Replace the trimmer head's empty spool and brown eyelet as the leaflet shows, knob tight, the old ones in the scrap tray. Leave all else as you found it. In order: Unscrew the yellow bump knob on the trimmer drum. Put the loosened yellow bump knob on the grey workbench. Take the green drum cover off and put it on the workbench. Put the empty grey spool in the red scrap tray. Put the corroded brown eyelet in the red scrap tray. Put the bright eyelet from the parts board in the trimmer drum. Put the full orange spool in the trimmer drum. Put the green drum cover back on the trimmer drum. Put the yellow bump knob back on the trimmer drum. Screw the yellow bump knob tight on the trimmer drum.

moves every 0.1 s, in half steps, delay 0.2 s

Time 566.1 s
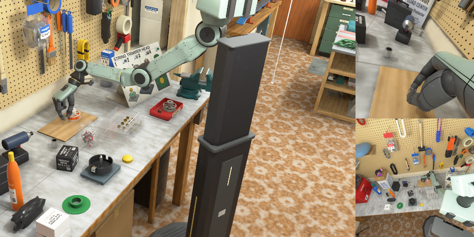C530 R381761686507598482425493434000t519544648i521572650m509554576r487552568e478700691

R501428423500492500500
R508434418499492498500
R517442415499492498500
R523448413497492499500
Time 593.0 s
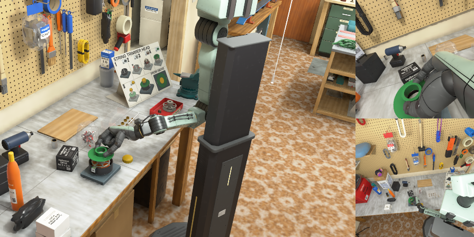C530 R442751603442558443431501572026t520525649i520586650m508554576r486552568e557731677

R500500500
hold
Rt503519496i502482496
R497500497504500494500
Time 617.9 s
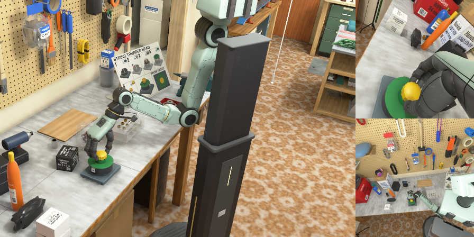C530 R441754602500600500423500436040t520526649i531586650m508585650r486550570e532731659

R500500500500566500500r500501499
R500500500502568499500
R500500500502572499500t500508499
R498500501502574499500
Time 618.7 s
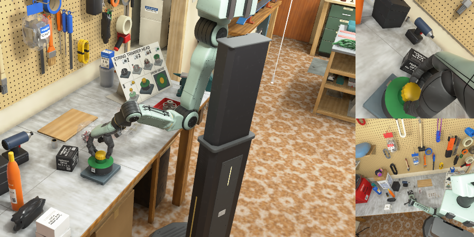C530 R441754602500600500407500538041t519525649i531585650m508585650r486551567e529729649

R500498500502520499500
Rt503508499i499498500
R499500503499500498500
Rr500500501
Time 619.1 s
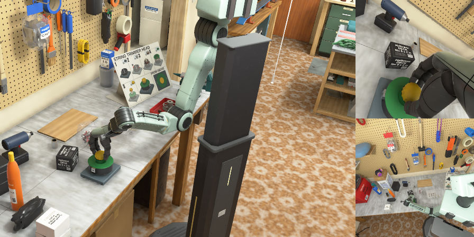C530 R441754601499600500429499570041t518525649i531585649m508585650r486551567e523726641

Rt501506499m500498500
R498500501500498500500t500503500i500499500m500499500
Rt499500500i500501500m500501500r500500499
R500500500500498500500t500499500
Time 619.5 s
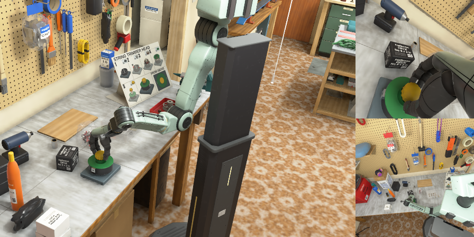C530 R441754602500600500429500570041t519525649i531585650m508585650r486551568e523725641

R500500500500494500500i500501500m500501500
R500500500500470500500t500499500i500502500m500502500
R500500500500440500500t500498500i500503500m500503500
R501500502500424500500t500496500i500505500m500505500r500499503
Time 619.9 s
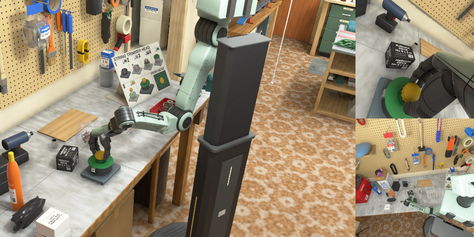C530 R441754601500600500427500568044t519523649i531586650m508586650r486551567e523726642

R501500504500422500500r500499506
R503500503498424501500t500499499i500502500r500497508
R500500500498426501500r500498508
R500502500498428501500r500499506
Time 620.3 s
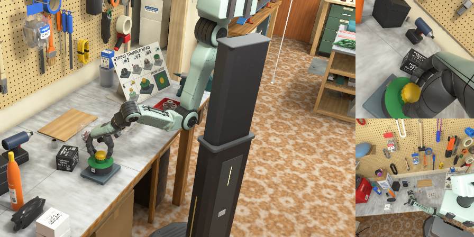C530 R441754602501600501403500523052t519520649i531591650m508591650r486550570e530729651

R500502500498432501500
R500500500498432501500
R501500502498432501500r500500501
R501500502497432499500
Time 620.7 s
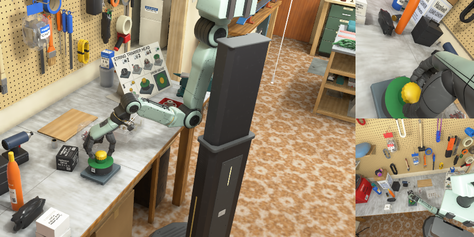C530 R441754601500600501405500469052t519520648i531592650m508591650r486548579e534731658

R500500500499430498500t500501500
R498500501500430500500
R498500501499428498500
R500500500499424498500
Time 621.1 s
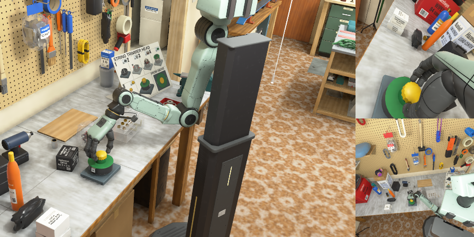C530 R441754601500600501439500421052t519520648i531592650m508591650r486548580e528730659

R500500500499422498500
R500498500499422498500
R500498500499422498500
R499500503499424498500i500499500m500499500
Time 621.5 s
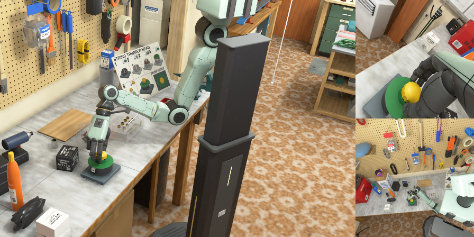C530 R441754601499600500485500401052t519521648i531592650m508591650r486548580e517727657

R500500500501448497500t500504500i500495500m500495500
R500498500501476497500
Rt500504500i500495500m500495500
Rt500503500
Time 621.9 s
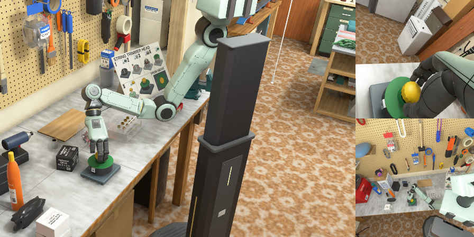C530 R441754601500600500536500407049t519521648i531590650m508590650r486548580e504721653

R503500501500526500500t501500500i500499500m500499500
R500500500500560500500t501507499i499496499m500496498r500500498
R501500502500576500500t501514497i499493498m500493497r500500496
R503498501501580502500t502518496i499491498m500492497
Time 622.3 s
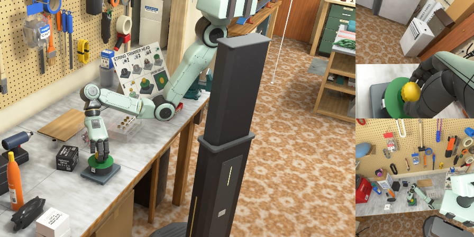C530 R441754601500600500525500403043t519524648i531586650m508586650r486548580e508723655

R502498499501580502500t502516497m500493498r500500496
R502498499500580500500t502516497i499491498m500492498r500500497
R502498499498576501500r500500497
R502498499499574503500t502515498i499492499m500493499r500501497
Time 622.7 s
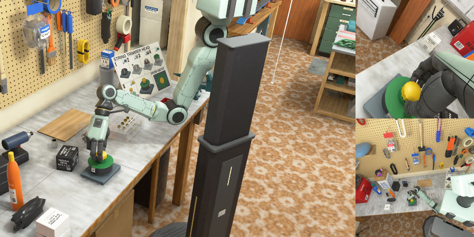C530 R441754602501600501473501404039t519526648i531585650m508584649r486548575e520728658

R501498497501572502500t502514498m500494499r500501497
R501498497501568502500t502513498i499493499r500501497
R499498498501566502500t502510498i499495499m500496499r500501497
R499500498501566502500t502508499i499496499m500497499
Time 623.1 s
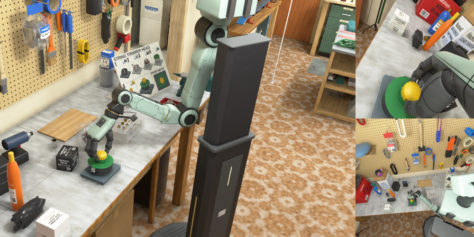C530 R441754602501600500425501434039t519526648i531585650m508584650r486549571e532730659

R499500498501568502500t502506499i499497499m500498499r500501498
R499498498500568500500t502506499r500501499
R499500498502570499500r500501500
R499500496503574501500t501508499
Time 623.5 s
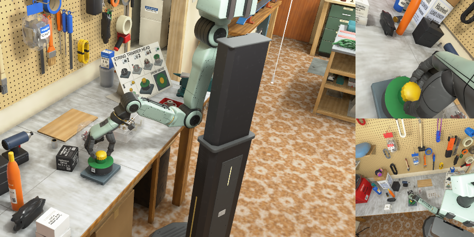C530 R441754602500600499402500480040t519525649i531585650m508584650r486550568e535731658

R499498496503578501500t501510498i500495499m500497499
R499498498502580499500t502512498m500496499
R497498499502580499500t502513498
R497498499502558499500i499494499m500495499r500500499
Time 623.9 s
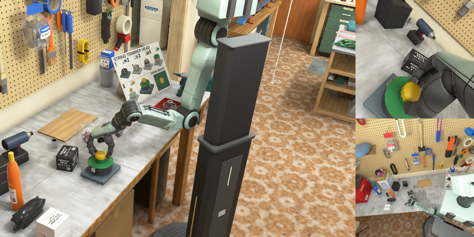C530 R441754602500600499406500535041t519525648i531585650m508584649r486551568e530729650

R497498499502526499500
hold
Rt503511498i499496499m500496499
R497498499t503510499m500497500
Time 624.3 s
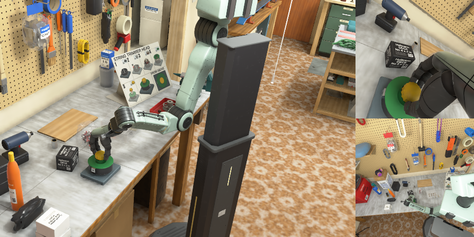C530 R441755602500600500429500570040t518525648i531584650m508583649r486551567e523726642

Rt501505500i500498500m500499500
R497498499500498500500t499500500i501500500m500500499
R497498499500496500500m500501500
R497500499500496500500t500500499i500501500m500501500
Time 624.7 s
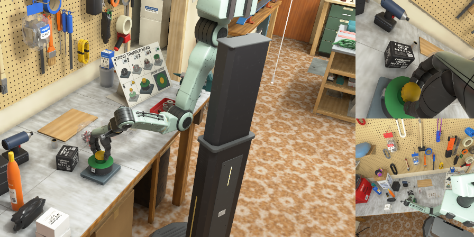C530 R441754602500600500429500570041t519524649i531585650m508583650r486551567e523725641

R499500498500476500500t500500499i499502500m500501500
R500500500500444500500t501499500m500502500
R501500502500426500500t500496500i500505500m500505500
R503498501500422500500t500496500i500504500
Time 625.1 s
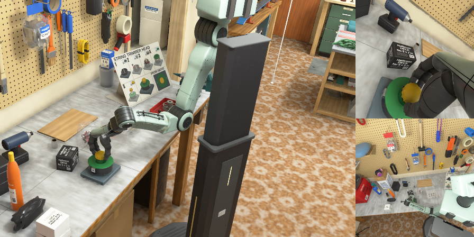C530 R441754601500600500423500564044t518522648i531586650m508585650r486551567e524726643

R503500501498424501500t500498500m500504500r500499502
R501502502498428501500t501501500i500501500r500499506
R500502500498430501500i500501500r500499507
R500500500498430501500m500501500r500499507
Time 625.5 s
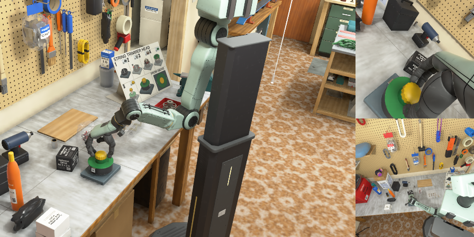C530 R441754602501600500401501512052t518519648i531590650m508590650r486551568e532730653

R501498502498432501500r500499506
R501500502498432501500r500499505
R500502500498432501500
R498500501500432500500
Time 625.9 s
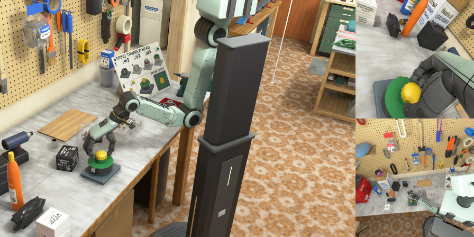C530 R441754601500600501409501459052t519520648i531591650m508592650r486549577e534731659

R498500501499430498500
R498500501499426498500
R500500500499424498500
R500500500499424498500
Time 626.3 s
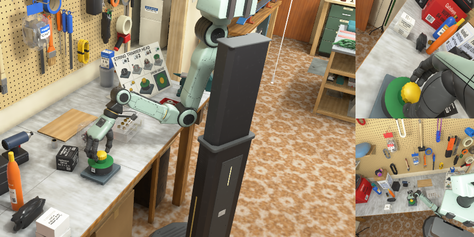C530 R441754601500600500442500419052t519520648i531591650m508592650r486549579e528730659

R500500500499422498500
R500500500499422498500
R498500501501422497500
R499498503501440497500t501504500i500497500m500496500
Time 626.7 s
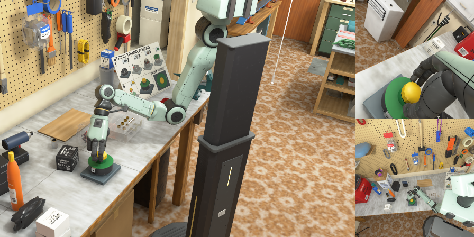C530 R441754601499600500504500400052t519520648i531591650m508592650r486549579e511724655

R500498500501472497500t501505500i500495500m500495500
R502498499502490499500m500495500
Rt500503500i500499500m500496500
R503500501500520500500t500500501m500499500
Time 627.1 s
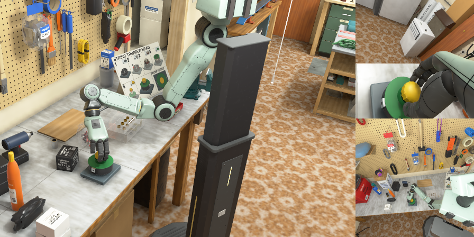C530 R441754601500600500538500408046t519523648i531589650m508589650r486549579e503721653

R501500502499554498500t501507499i500496499m500497498r500500498
R501500502500574500500t501515498i499493499m500493498r500500496
R503500501500580500500t502518496i499491498m500492497
R503498501500580500500m500493498r500500497
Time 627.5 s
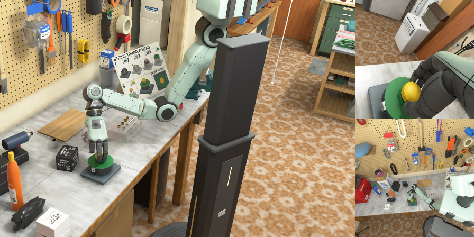C530 R441754601500600500521500402042t519525649i531587650m508586650r486549579e507723654

R502498499501580502500i499490499m500492498r500500497
R502498499501578502500t503514498i499491499r500500497
R502498499499576503500t502513498i499492499m500493499r500501497
R502498499501572502500t502511498i499494499m500495499r500501497
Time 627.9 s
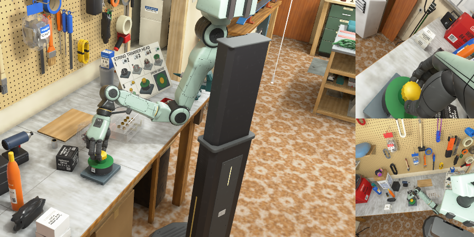C530 R441755602501600501461501408038t519527648i531585649m508584649r487549574e523728658

R502498499501568502500t502509498i500496499m500497499r500501497
R501500497501568502500t502506499i500497499m500497499r500501497
R499500498501568502500t502505499m500498499r500501498
R499498498500566500500i499498500m500498500r500501500
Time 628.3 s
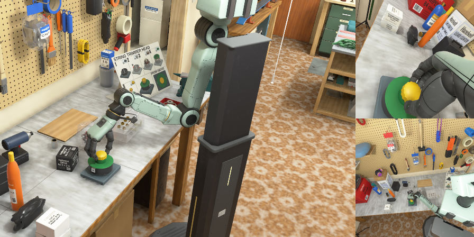C530 R441754602501600500419500442039t519527649i531585650m508584649r486550570e533731659

R501498497500568500500i499497500
R499500498503570501500t502508499m500497500
R499500498503574501500i500496499m500497499r500500499
R499500498502578499500t502507499
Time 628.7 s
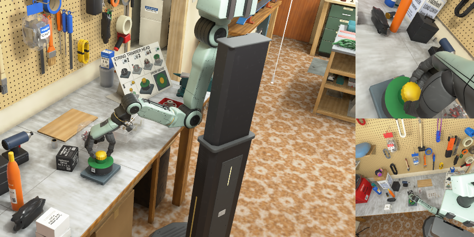C530 R441755602501600499401500490040t519526648i531586650m508584650r486551569e534731657

R499500496502580499500i500497499m500498499
R497498497502580499500t502506499m500499500
R497498499502564499500t502508499
R497498499502534499500t503509499i499497500m500498500
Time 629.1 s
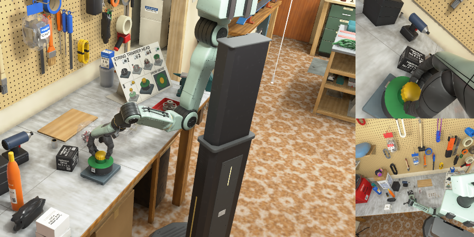C530 R441755602500600500411500546040t519525649i531585650m508584649r486551568e528728648

Rt503510499
R497498499500500500500t504509499r500501499
Rt503508499m500498499
Rt502504500i500498500m500499500
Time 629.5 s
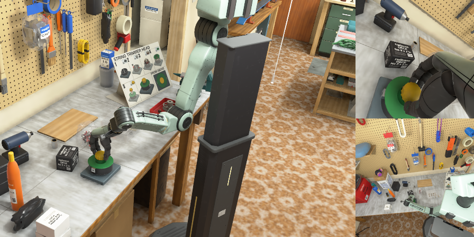C530 R441755602500600500429500571040t518525649i531585650m508584650r486551568e523726641

Rt500501500i500499500m500499500r500499501
R497498499500498500500t499500500i500501500m500501500
R497500499500496500500t500499500
R499500498500480500500i500502500m500502500
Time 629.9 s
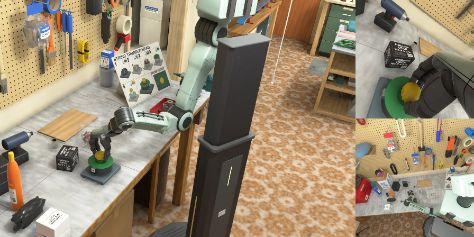C530 R441755602500600500429500570041t519524649i531585650m508584650r486552568e523726641

R499500498500452500500t500499500m500502500
R500500500500430500500t500496500i500505500m500505500
R501500502498422501500t501496500i500505500m500507500r500498505
R501500504498422501500m500505500r500499506
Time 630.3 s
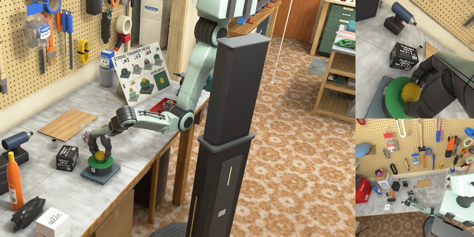C530 R441755601501600500413500550045t518522649i531587650m508587650r486551568e528728648

R501500502498426501500t501500500m500502500r500499507
R500500500498428501500r500499506
R500500500498430501500t500501500r500499505
R500500500498432501500
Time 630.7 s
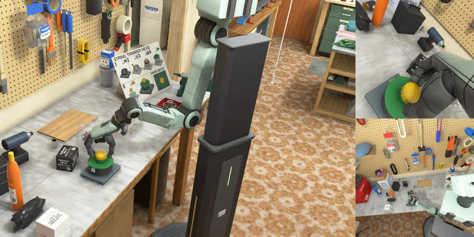C530 R441754602501600500400501501053t519519649i531592650m508592650r486549574e533730655

R501500502498434501500
R501500502500432500500
R500500500500430500500
R500500500499430498500
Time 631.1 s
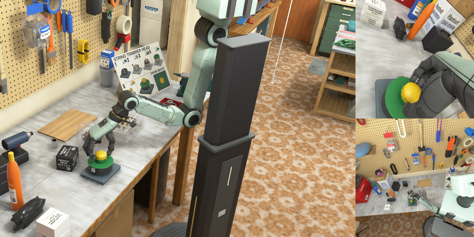C530 R441754602500600500413500450053t519520649i531592650m508592650r487548579e534731659

R498500501499430498500
R498500501499426498500
R500500500499422498500
R500500500499422498500
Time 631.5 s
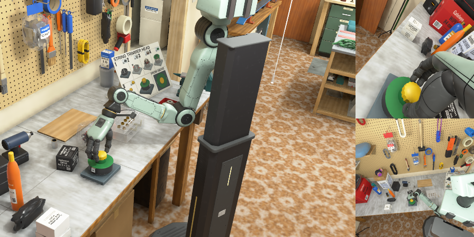C530 R441754601500600501451500413053t519520649i531592650m508592650r487548579e526729659

R500500500499422498500
R498500501501422497500
R498498501501436497500t500504500i500496500m500497500
R500498500501466497500t500506500i500494500m500495500
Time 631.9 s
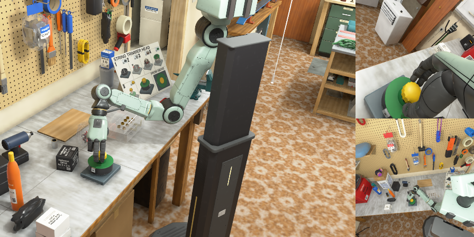C530 R441755601499600500509500400053t519520649i531592650m508592650r487548579e512725656

R503498501501488497500m500495500
Rt500501500i500499500m500499500
R501500502500514500500t501506499i500497499m500498499r500500499
R500500500500546500500t501513497i499493498m500495498r500500496
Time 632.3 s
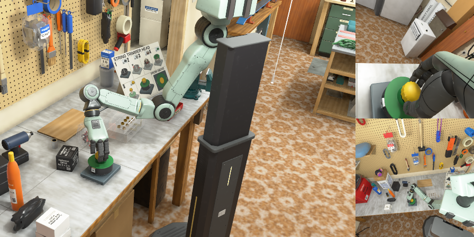C530 R441754601500600500539500408044t519525649i531588650m508588650r487548579e503721653

R500500500500570500500t502517496i499491498m500493498
R500500500500580500500r500500496
R502498499501580502500t501516496i499490498m500493498r500500497
R502498499501578502500t501516497r500500497
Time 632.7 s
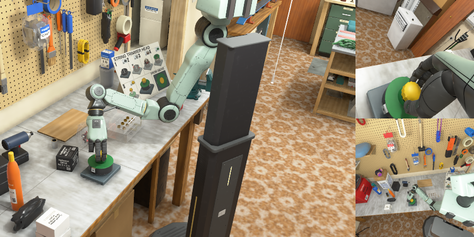C530 R441755602501600500502500400040t520527648i531587650m508586649r487549576e515726656

R500498500501578502500t501515497r500501497
R500498500501574502500i499491499m500494499r500501497
R500498500501568502500t501514497i499492499r500501497
R500498500501566502500t501513498m500495499r500501497
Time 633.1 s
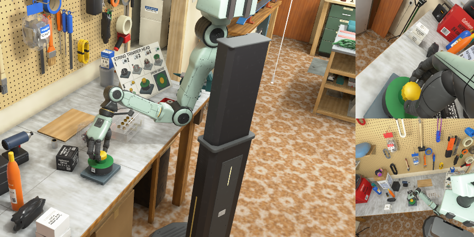C530 R441755602501600500450501413040t519527648i531586650m508586649r487549572e526729659

R499500498501566502500t501511498i498494499m500496499
R499500498500566500500t501510498r500501498
R500500500500566500500t501509498i499495499m500498499r500502499
R500500500500568500500i499496499r500501499
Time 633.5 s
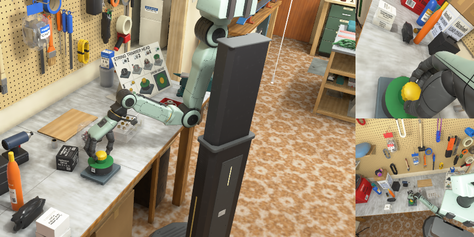C530 R441755602500600500414500450040t519526649i531585650m508585649r486550568e534731659

R500500500502570499500
R498500501502572499500t501510498i499495499
R497500499502576499500t501512498i499494499m499496499
R500500500502578499500t501514498i499494499
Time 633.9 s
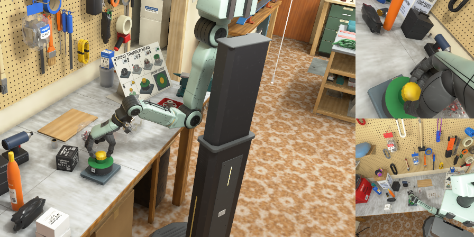C530 R441755602500600500400500507041t519526648i531586650m508586649r486552567e533730654

R498500501501580497500t502515497i499494499m500496499
R498500501501572497500
R498498501502542499500t502513498
hold
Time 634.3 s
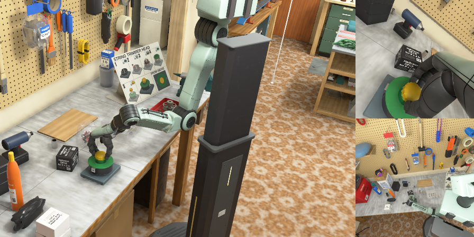C530 R441755601500600499417500556040t519526648i531585650m508585649r486552567e526727645

hold
Rt503511498i500495499m500497499
Rt501505500i500498500m500499500
R498500501499498498500t499500500i499500500m500501500
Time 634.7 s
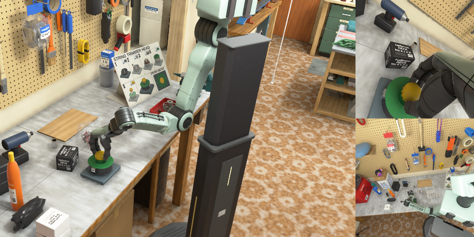C530 R441755601499600500429499570040t518526649i531585650m508585649r486552567e523726641

R498500501499496498500i500501500
R498500501501490497500t500500499i500501500m500501500
R500500500499464498500t500500499i500501500m500501500
R501500502500436500500t500499500i500502500m500502500
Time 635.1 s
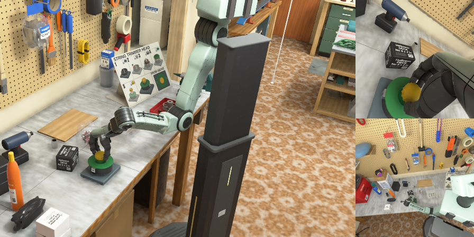C530 R441755601500600500428500569043t518524649i530586650m508586649r486552567e523726642

R501500504500424500500t500497500i500504500m500504500
R504500505500422500500t499497500i500504500m500503500
R503500501498424501500r500500501
R500502500498426501500t500499500m500501500r500498506
